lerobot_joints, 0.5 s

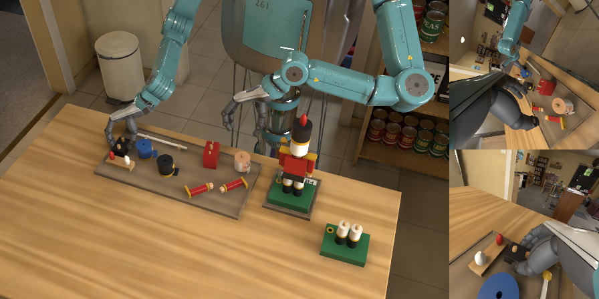R joints 14 21 -27 89 -18 -77 115, 500 -307 920, 45 11 -89, 23 -97 -1, 37, tips 15 20 124, 21 72 125, 4 73 125. L joints 48 38 -67 121 45 -61 -15, 398 50 1068, 38 4 -92, -12 99 0, 55, tips 15 -12 124, 21 -82 125, 4 -82 126. Torso joints 480. Base. Camera 1219 454 1972, -59 -33 -73, -49 87 -1
{"right_j1.pos": 14.4, "right_j2.pos": 20.7, "right_j3.pos": -27.0, "right_j4.pos": 89.0, "right_j5.pos": -18.5, "right_j6.pos": -77.2, "right_j7.pos": 115.4, "right_grip.pos": 39, "right_thumb_x.pos": 15.3, "right_thumb_y.pos": 20.4, "right_thumb_z.pos": 124.1, "right_index_x.pos": 21.3, "right_index_y.pos": 72.5, "right_index_z.pos": 125.0, "right_middle_x.pos": 4.4, "right_middle_y.pos": 72.9, "right_middle_z.pos": 125.1, "left_j1.pos": 48.0, "left_j2.pos": 37.7, "left_j3.pos": -66.7, "left_j4.pos": 121.5, "left_j5.pos": 44.8, "left_j6.pos": -60.8, "left_j7.pos": -15.0, "left_grip.pos": 58, "left_thumb_x.pos": 14.7, "left_thumb_y.pos": -11.5, "left_thumb_z.pos": 124.4, "left_index_x.pos": 21.5, "left_index_y.pos": -81.7, "left_index_z.pos": 125.4, "left_middle_x.pos": 4.1, "left_middle_y.pos": -81.8, "left_middle_z.pos": 125.6, "t1.pos": 480.4, "forward.pos": 0.0, "left.pos": 0.0, "turn_left.pos": 0.0}

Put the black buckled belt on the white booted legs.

{"right_j1.pos": 14.6, "right_j2.pos": 22.9, "right_j3.pos": -27.2, "right_j4.pos": 94.3, "right_j5.pos": -15.8, "right_j6.pos": -80.2, "right_j7.pos": 112.8, "right_grip.pos": 23, "right_thumb_x.pos": 15.3, "right_thumb_y.pos": 34.0, "right_thumb_z.pos": 122.2, "right_index_x.pos": 21.1, "right_index_y.pos": 65.0, "right_index_z.pos": 123.4, "right_middle_x.pos": 4.4, "right_middle_y.pos": 67.9, "right_middle_z.pos": 124.1, "left_j1.pos": 48.1, "left_j2.pos": 37.7, "left_j3.pos": -66.7, "left_j4.pos": 121.5, "left_j5.pos": 44.8, "left_j6.pos": -60.9, "left_j7.pos": -15.0, "left_grip.pos": 58, "left_thumb_x.pos": 14.8, "left_thumb_y.pos": -11.3, "left_thumb_z.pos": 124.3, "left_index_x.pos": 21.4, "left_index_y.pos": -81.9, "left_index_z.pos": 125.4, "left_middle_x.pos": 4.1, "left_middle_y.pos": -81.9, "left_middle_z.pos": 125.6, "t1.pos": 480.2, "forward.pos": 0.0, "left.pos": -0.1, "turn_left.pos": 0.0}
